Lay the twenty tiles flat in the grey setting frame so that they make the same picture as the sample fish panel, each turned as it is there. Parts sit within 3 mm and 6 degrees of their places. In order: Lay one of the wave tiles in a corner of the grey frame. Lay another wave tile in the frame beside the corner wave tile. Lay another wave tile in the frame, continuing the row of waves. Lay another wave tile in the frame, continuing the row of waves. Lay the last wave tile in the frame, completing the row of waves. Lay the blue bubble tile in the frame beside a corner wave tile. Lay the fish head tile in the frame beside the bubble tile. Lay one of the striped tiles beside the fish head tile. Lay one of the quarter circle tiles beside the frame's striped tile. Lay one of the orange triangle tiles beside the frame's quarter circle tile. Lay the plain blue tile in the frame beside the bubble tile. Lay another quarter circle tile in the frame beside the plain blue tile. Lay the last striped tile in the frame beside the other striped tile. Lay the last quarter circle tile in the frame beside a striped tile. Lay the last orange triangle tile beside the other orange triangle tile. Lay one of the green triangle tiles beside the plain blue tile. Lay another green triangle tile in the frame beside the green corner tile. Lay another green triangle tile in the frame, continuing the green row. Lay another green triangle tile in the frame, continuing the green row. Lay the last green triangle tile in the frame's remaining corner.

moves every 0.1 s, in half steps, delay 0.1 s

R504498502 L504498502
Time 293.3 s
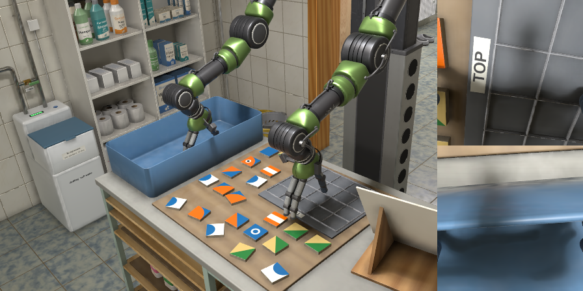C529 R469688596500600500425500434126t500425646i512574647m488574647e517602638 L542689513500600500575500566126t500575645i512426647m488426647e590602555

hold
hold
R502496502 L502496502
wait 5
R502496500498500500500 L502496500t500499500i500501500m500501500
R491488495488502499500 L497490492498494502500t500491500i500509500m500509500
R475476489476506495500 L488478480494486503500t500488500i500512500m500512500
R450454482456512495500 L477462461489472507500t500489500i500511500m500511500
R430432475438514494500 L469446444485462510500t500489500i500511500m500511500
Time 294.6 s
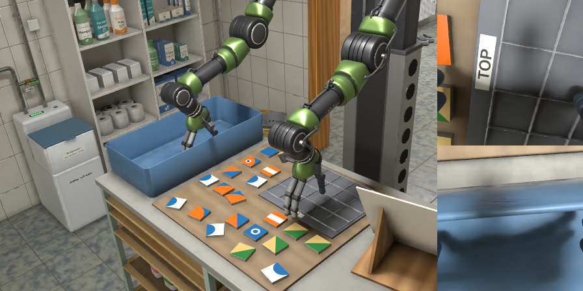C529 R468687595501600495424497435126t500425646i512574647m488574647e517602639 L541687511499600499573501568116t500567646i512434647m488434647e590601554

R416410480422516498500 L465434427482452514500t500489500i500511500m500511500
R414396492413516503500 L468426419478448515500t500489500i500511500m500511500
R428386511408518511500 L482424417472446517500t500489500i500511500m500511500
R456382531409520519500 L499428423465450520500t500489497i500511496m500511496
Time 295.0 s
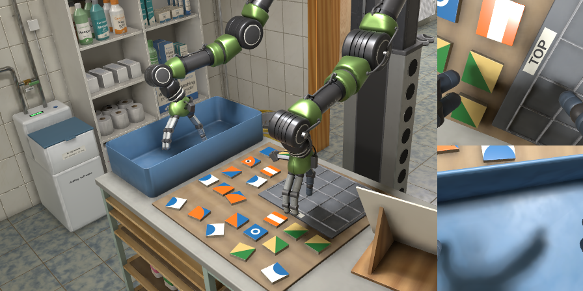C529 R454673590500589454418474448126t500425646i512574647m488574647e514606650 L535677499494599488552513584089t500554646i512448647m488448647e590598550

R504390549417520522500 L529446445461466519500t500491494i500508495m500508495
R555402559429520523500 L556464473460482517500t500492500i500507500m500507500
R604424559445518519500 L582478502460500513500t500498497i500503496m500503496
R635442553460516513500 L596482522461512509500t500494499i500505499m500505499
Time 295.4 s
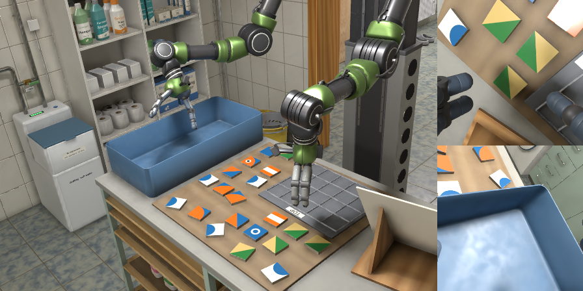C529 R450654596484556418419445478126t500425646i512574647m488574647e527619667 L537667488489593465529536588065t500542642i512459643m488459643e598607555

R654458545473514507500 L604478537465520506500t500486497i500510498m500510498
R661468538484510500500 L605472545467524506500t500499500i500500499m500500499
R663476534494508497500 L607462547471524507500t500497499i500503499m500503499
R663480532501504494500 L605454547475526509500t500507500i500495500m500495500
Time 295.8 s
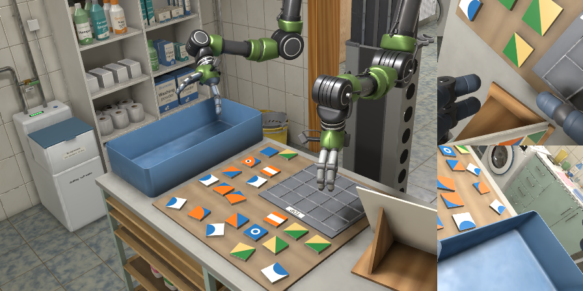C529 R474644604473538412422438497126t500425646i512574647m488574647e557629678 L554663492480583448534556576049t500532641i512466642m488466642e616622572

R649486530509502493500 L592446539478524511500t500499499i500501500m500501500
R628492526515498494500 L577446530482520514500t500494498i500504499m500504499
R591502517519494494500 L552454516486514514500t500494498i500504499m500504499
R555510509521492496500 L533466508491510511500t500497498
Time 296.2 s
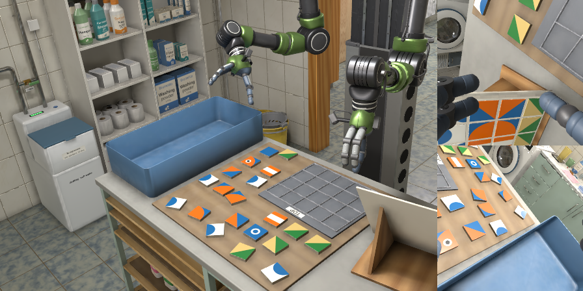C529 R501641609472542414420441497126t500425646i512574647m488574647e580628687 L570654499466573441539568562051t500534640i512466641m488466641e631628587

R526510503 L514480504t500509500i500493500m500493500
L506490503498502502500t500510500
R502502502
Li500498499m500498499
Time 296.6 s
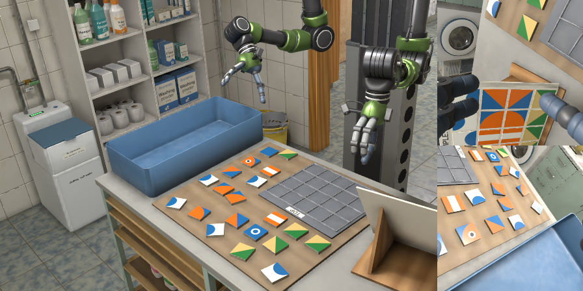C529 R508643610476550417419442489126t500425646i512574647m488574647e583628689 L574649500460569439538573557057t500537639i512463641m488463641e634629591

hold
hold
hold
R502498502
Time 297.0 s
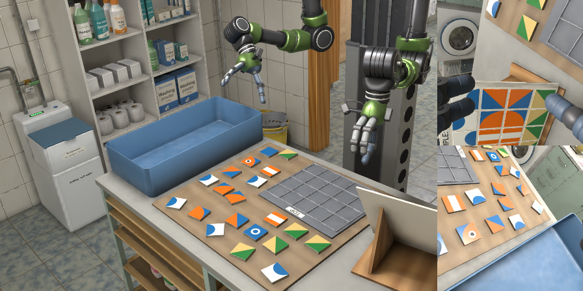C529 R508643610476550417419442489126t500425646i512574647m488574647e583628689 L574649500460568439538573557062t500540639i512461640m488461640e635629591

hold
R503498504
hold
hold
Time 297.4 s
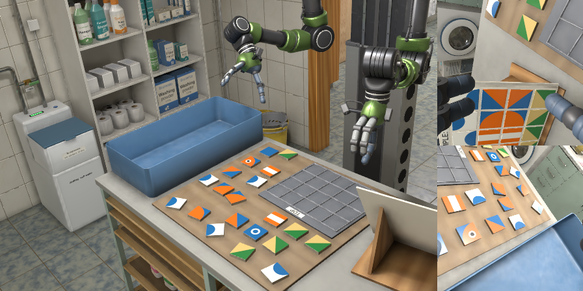C529 R508643610476550417419443489126t500425646i512574647m488574647e583628689 L574649500460569439538573557062t500540639i512461640m488461640e635629591

hold
hold
B500500498
B498501491
B496503480
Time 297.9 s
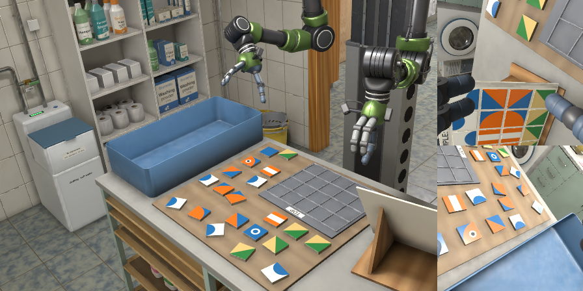C529 R508643611476550417419443489126t500425646i512574647m488574647e583628689 L574649500460569439538573557062t500540639i512461640m488461640e635629591

R502498502 L504498502 B494505468
B493506458
B491507449
B490508440
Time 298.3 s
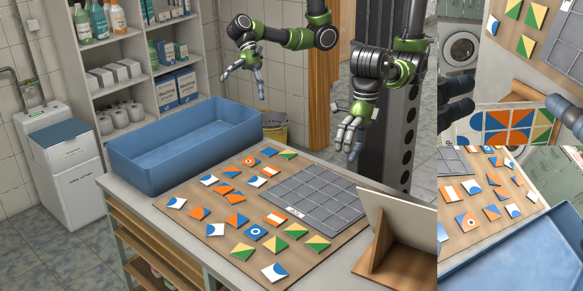C529 R508643620469550419418443496126t500425646i512574647m488574647e589628692 L564649504455569443543573554062t500540639i512461640m488461640e632629590

B488510433
B487511427
B487512422
B487512418
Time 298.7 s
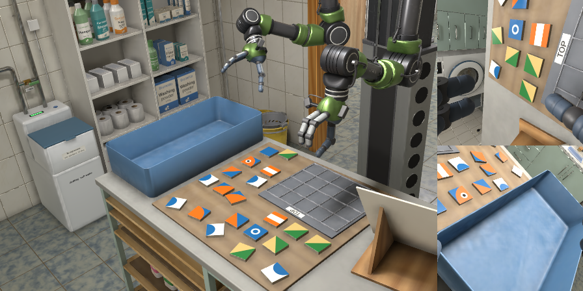C529 R509643641455550427419443511126t500425646i512574647m488574647e603628697 L543649517445569452552573545062t500540639i512461640m488461640e626629588

B486512416
B485512416
B486512418
B486512420
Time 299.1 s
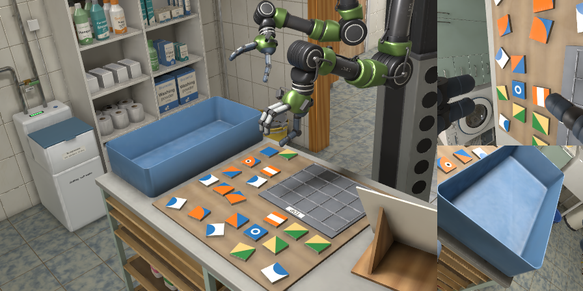C529 R517643667438550440424443530126t500425646i512574647m488574647e621628699 L521649538435569467561573531062t500540639i512461640m488461640e618629588

B487511424
B488510430
B489509437
B490508445
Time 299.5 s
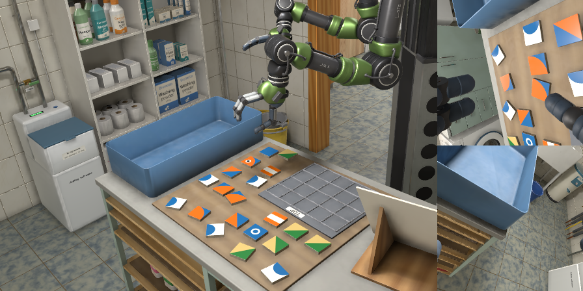C529 R530643689427550454432443546126t500425646i512574647m488574647e638628697 L505649562430569481566573517062t500540639i512461640m488461640e611629590

B492507454
B494505464
B496503474
B497502485
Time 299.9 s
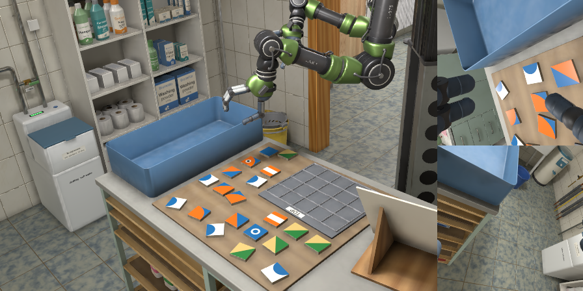C529 R540643701421550465439443555126t500425646i512574647m488574647e648628694 L498649579428569491568573508062t500540639i512461640m488461640e607629591

hold
hold
hold
L504504497490510501500
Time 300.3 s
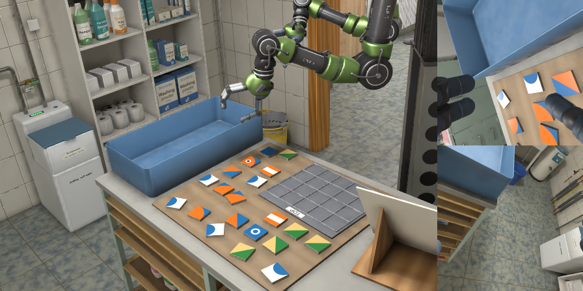C529 R542643703420550467441443556126t500425646i512574647m488574647e650628693 L497649582428569493568573506062t500540639i512461640m488461640e606629592

L507510495476522499500
L509522489457542487500
L510530485443558469500
L506538481435576452500
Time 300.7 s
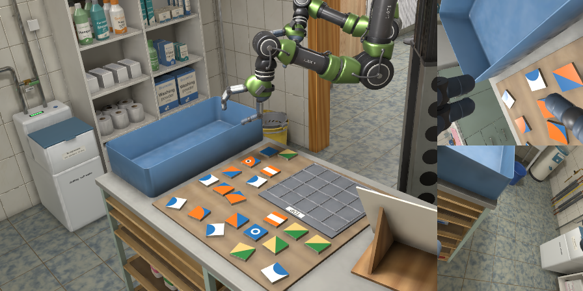C529 R542643703420550467441443556126t500425646i512574647m488574647e650628693 L498651581428569494569571489062t500540639i512461640m488461640e607629592

L500542480435586442500
L495544477444594433500
L491544477455598426500
L485544476467600421500
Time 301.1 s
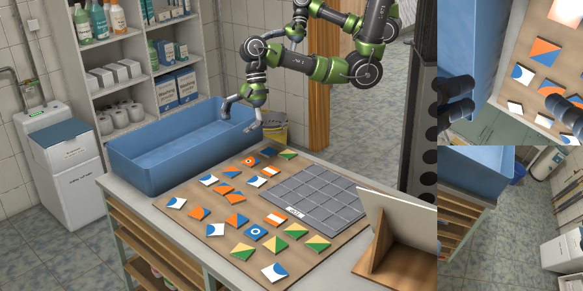C529 R542643703420550467441443556126t500425646i512574647m488574647e650628693 L498659578450587495566534433062t500540639i512461640m488461640e598628593

L477546475479602423500
L467552470485610438500
L458560465491620459500
L445568459494628481500
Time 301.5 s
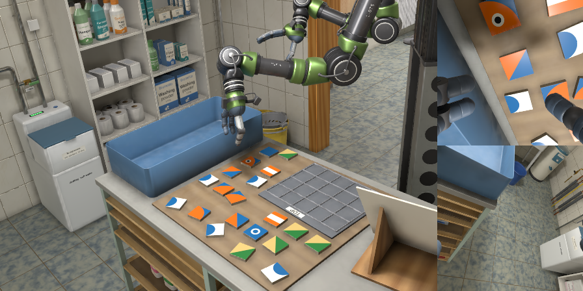C529 R542643703420550467441443556126t500425646i512574647m488574647e650628693 L495668573491600498520500402062t500540639i512461640m488461640e582623592

L431572455499630494500
L423568454500618502500
L421560456500600504500
L434546466501570506500
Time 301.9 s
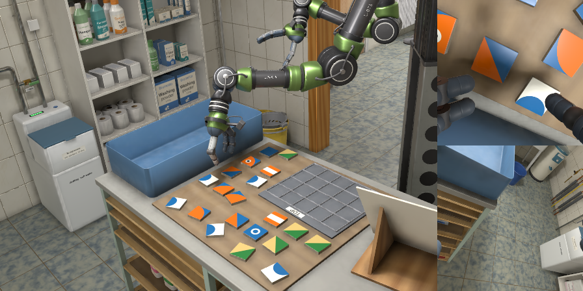C529 R542643703420550467441442556126t500425646i512574647m488574647e651628693 L484680566501600499447500415062t500540639i512461640m488461640e579622589

L454532478501544506500
L477516489501522504500
hold
L500498500
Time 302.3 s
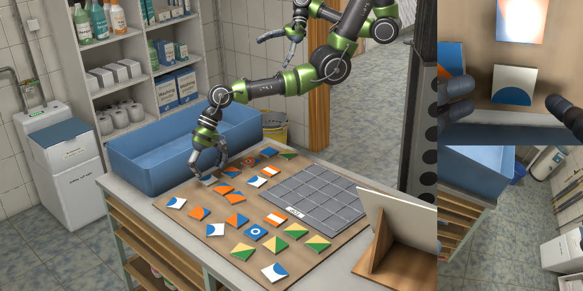C529 R542643703420551467441443556126t500425646i512574647m488574647e650628693 L474687561500600499422499438062t500540639i512461640m488461640e573619586

hold
hold
hold
hold
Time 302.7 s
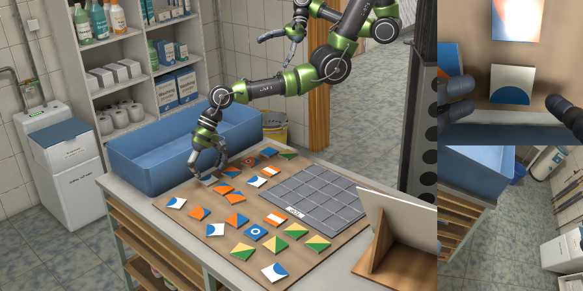C529 R542643703420550467441443556126t500425646i512574647m488574647e651628693 L474687561499600499421498439062t500540639i512461640m488461640e573619586

L502498502
L501498504
hold
hold
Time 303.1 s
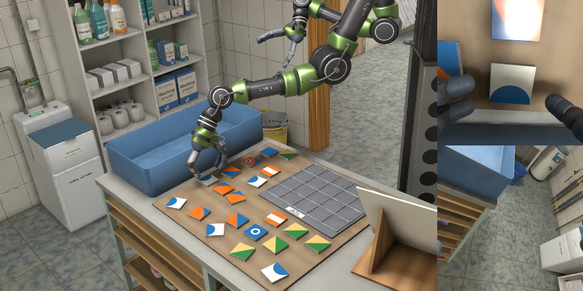C529 R542643703420550467441443556126t500425646i512574647m488574647e650628693 L474687561499600499421498439062t500540639i512461640m488461640e573619586

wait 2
L500504500
L500508500
L500512500
L500512500
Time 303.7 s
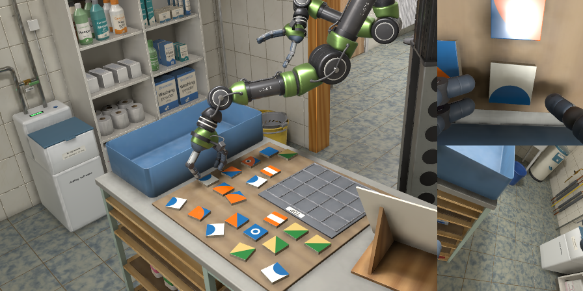C529 R542643703420550467441443556126t500425646i512574647m488574647e650628693 L473688561499600499421498439062t500540639i512461640m488461640e573619586

L500512500
L500512498
L500512498
L500510500
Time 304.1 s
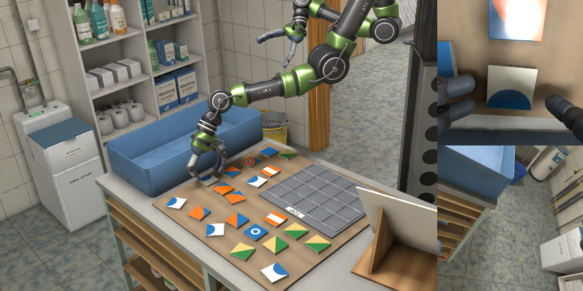C529 R542643703420550467441443556126t500425646i512574647m488574647e650628693 L473691561499600499421498439062t500540639i512461640m488461640e572618586

L502512500
L502510502
L502512500
L502512500
